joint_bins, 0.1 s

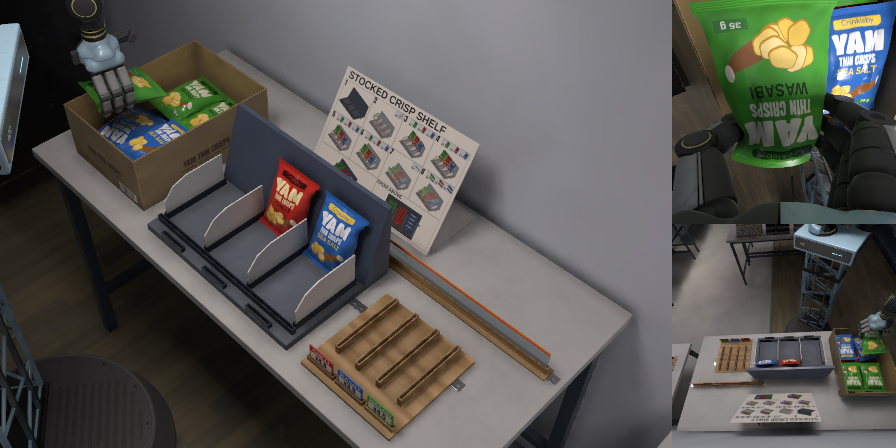R joints -97 65 -33 116 -96 -30 -117, 263 505 180, 0 0 -100, 43 -90 0, 78, tips 0 -53 176, 30 48 179, 0 48 178, -30 47 178. Torso joints 871. Base. Camera 553 -1256 1472, 11 69 -72, 99 -16 0

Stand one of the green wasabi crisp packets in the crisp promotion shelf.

128 128 128 128 128 128 128 126 128 128 128 128 128 128 128 128 128 128 128 128 128 128 128 128
